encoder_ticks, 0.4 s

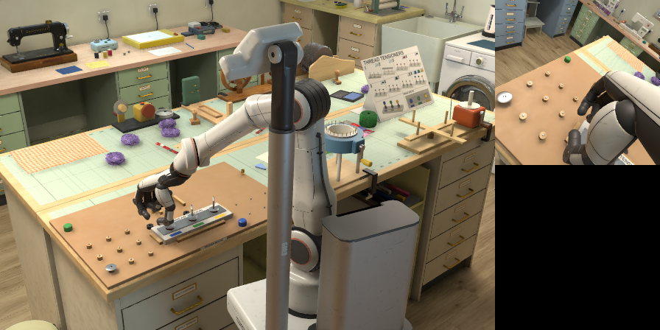R joints -27 1 128 21 18 -26, 499 288 98, -6 11 -99, 87 48 0, 18, tips 24 39 154, 24 94 157, 9 62 105, -14 57 93, -31 55 84. Torso joints 516. Base. Camera -973 645 1042, 81 -37 -45, -41 -91 0
1740,2055,3501,2282,2258,1748,18,24,39,154,24,94,157,9,62,105,-14,57,93,-31,55,84,516,0,0,2048

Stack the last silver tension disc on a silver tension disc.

1640,2070,3503,1948,2214,2219,17,24,39,154,24,94,157,9,62,105,-14,57,94,-30,56,84,516,0,0,2048
